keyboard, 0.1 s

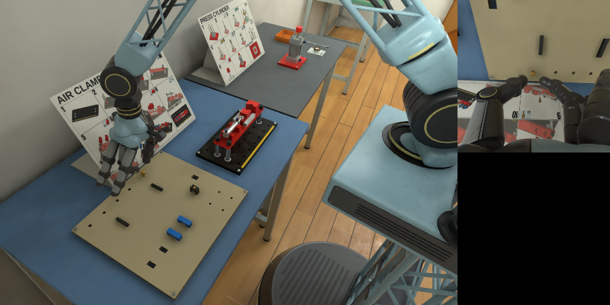R -226 623 609, 0 100 -1, -50 -1 -87, 22, tips 0 -24 176, 30 124 158, 0 21 178, -30 119 162. Camera 1547, 3 68 73, 100 -5 0

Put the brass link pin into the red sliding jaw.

> f7
